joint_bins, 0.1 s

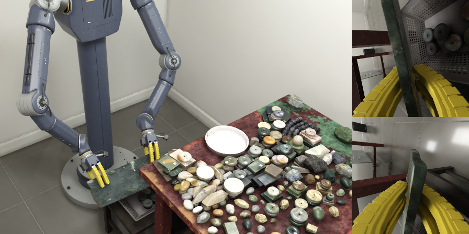R joints 42 35 -123 79 -15 -68 -113, 492 -297 534, 79 2 -61, -61 -2 -79, 9. L joints 33 13 -105 62 -31 -47 47, 518 -7 515, 73 -36 -57, -58 11 -81, 11. Camera 1633 -980 1963, -56 56 -61, 68 73 5

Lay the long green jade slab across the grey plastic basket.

127 127 128 124 126 130 129 5 127 126 127 124 125 129 131 0
